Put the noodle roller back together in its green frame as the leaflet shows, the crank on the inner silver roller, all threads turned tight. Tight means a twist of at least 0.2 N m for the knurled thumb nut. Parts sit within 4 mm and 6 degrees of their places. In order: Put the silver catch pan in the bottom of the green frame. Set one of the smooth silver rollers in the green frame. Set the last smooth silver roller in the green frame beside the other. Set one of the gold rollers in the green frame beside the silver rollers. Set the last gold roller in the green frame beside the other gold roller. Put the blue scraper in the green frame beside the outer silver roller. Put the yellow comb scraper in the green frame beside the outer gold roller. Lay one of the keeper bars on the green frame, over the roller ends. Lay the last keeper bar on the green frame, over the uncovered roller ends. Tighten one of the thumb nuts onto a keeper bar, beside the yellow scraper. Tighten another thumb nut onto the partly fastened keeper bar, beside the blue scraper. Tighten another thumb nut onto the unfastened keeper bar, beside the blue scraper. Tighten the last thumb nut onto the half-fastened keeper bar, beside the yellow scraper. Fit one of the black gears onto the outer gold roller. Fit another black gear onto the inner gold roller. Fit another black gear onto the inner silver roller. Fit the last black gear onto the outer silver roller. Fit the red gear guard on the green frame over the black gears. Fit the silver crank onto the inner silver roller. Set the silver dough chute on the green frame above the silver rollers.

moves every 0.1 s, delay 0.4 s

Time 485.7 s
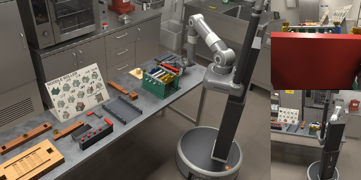C536 R575787711424497435435506576152t500398669i530597674m500597674r470597674e623691744

R500500500
hold
R500500500
R498501500
R498503500501500499500
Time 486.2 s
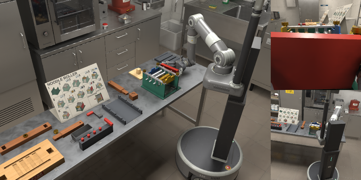C536 R575787711424497435435507576152t500398669i530597674m500597674r470597674e623691743

R499504499502500500500
R500504498503500502500
R501504498504500503500
R501504497505500502500
R500505498
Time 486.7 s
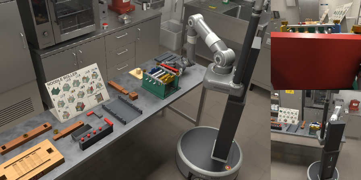C536 R574788710424499435435506576152t500398669i530597674m500596674r470597674e622691743

R500505498502500501500
R501505499
R500504499
R500504499
R500504499
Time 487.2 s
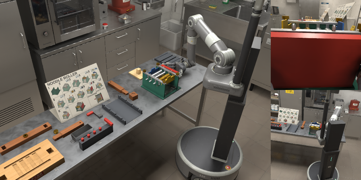C536 R575790709424500435435501576152t500398669i530597674m500596674r470597674e622692744

R500503500
hold
hold
R500501500t500512506i500494503m500492503r500495502
Rt500503502i500498501m500498501r500499501
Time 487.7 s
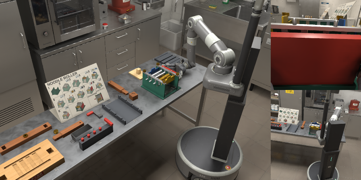C536 R575793709424500435435500576152t500398669i530597674m500597674r470597674e622694745

Rt500499499i500501499m500501499r500501499
Rt500498498i500502499m500502499r500502499
Rt500497498i500503498m500503498r500503498
Rt500497498i500503498m500503498r500503498
Rt500497498
Rt500497498i500506495m500507495r500506495
Rt500498499r500506495
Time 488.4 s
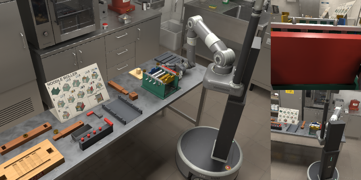C536 R575793709424500435435500576152t500396667i530600673m500599673r470599673e622695745

Rt500498499i500505496r500506496
R501499500t500498499i500503498m500503498
R506498504i500502499
R510495508
R513491511t500499500
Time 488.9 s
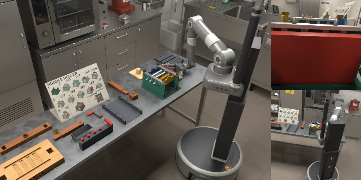C536 R575793709424500435435500576152t500392665i530605668m500606668r470605668e622695745

R514485511
R513476511e511478495
R511467509
R508458506500499500500
R506452505
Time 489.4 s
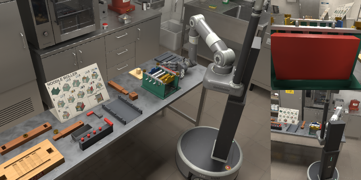C536 R579790713424500435435500576152t500390664i530608667m500608667r470608667e626693746

R505450505
R504453504e513463475
R504460503e510471478
R502470502
R501484501
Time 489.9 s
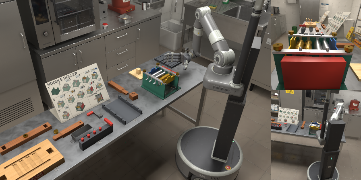C536 R584769717424501435435500576152t500390664i530608667m500608667r470608667e633675739

hold
hold
R500500500
hold
Rt500503502i500504499m500497502r500503499
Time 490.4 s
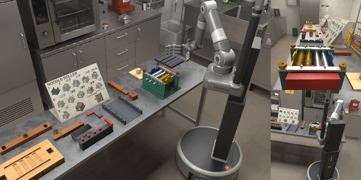C536 R586753718424501435435500576152t500390664i530608667m500608667r470608667e639660728

Rt500509506i500508496m500492506r500505498
Rt500514509i500509496m500486509r500513493
Rt500515510i500509495m500486510r500509495
Rm500489506r500510493
Ri500505496r500505497
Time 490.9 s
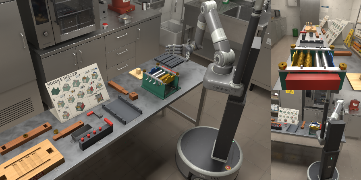C536 R586753718424500435435500576152t500391665i530610666m500606668r470610666e639660728

Ri500504496m500497501r500504497
Ri500504497
hold
B500500505
B500500512
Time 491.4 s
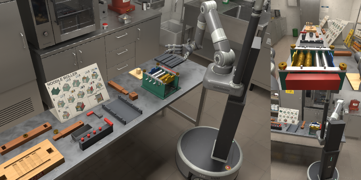C536 R586753718424500435435500576152t500406676i530622659m500590678r470624657e639660728

B500500521
B500500529
B500500537
R499500499 B500500544
B500500550
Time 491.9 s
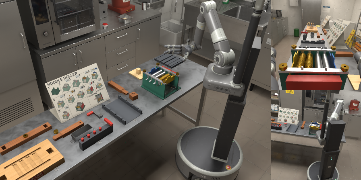C536 R585753716426500433433500574152t500407676i530625657m500590678r470624657e638660728

B500500556
B500500562
B500500568
B500500572
R500500499 B500500575
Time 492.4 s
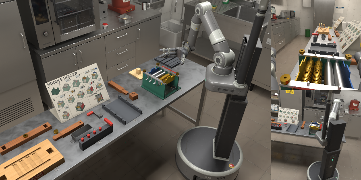C536 R576753700438500422422500562152t500407676i530625657m500590678r470624657e628660721

B500500578
B500500580
B500500581
B500500582
B500500582
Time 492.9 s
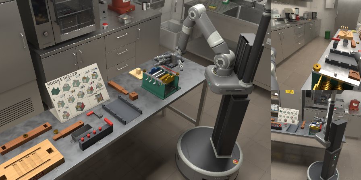C536 R569753671461500408408500539152t500407676i530625657m500590678r470624657e613660706

B500500581
B500500578
B500500575
B500500571
B500500567
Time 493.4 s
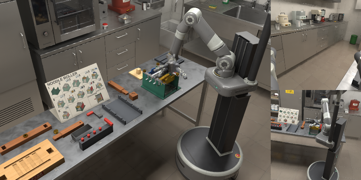C536 R570753633494500400400500506152t500407676i530625657m500590678r470624657e600660679

B500500562
B500500556
B500500550
B500500543
R500500501 B500500536
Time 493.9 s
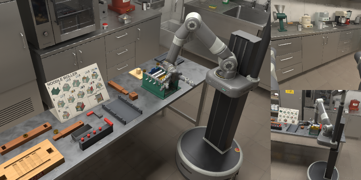C536 R580753608519500402402500481152t500407676i530625657m500590678r470624657e597660661

B500500528
B500500521
R499499501 B500500513
hold
B505500500
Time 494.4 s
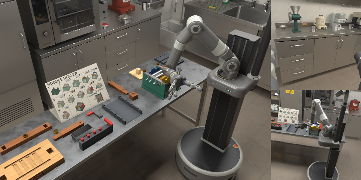C536 R590753591536500407407500464152t500407676i530625657m500590678r470624657e598660645

B514500499
B523500499
B532500500
B540500500
B547500500
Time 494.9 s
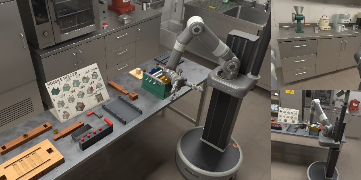C536 R591752589538500407407500462152t500407676i530625657m500590678r470624657e598660643

B553500500
B559500500
B563500500
B566500500
B568500500
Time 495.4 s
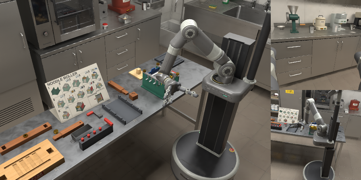C536 R574753571538500407407500462152t500407676i530625657m500590678r470624657e582660624

B569500500
B569500500
B567500500
B563500500
B559500500
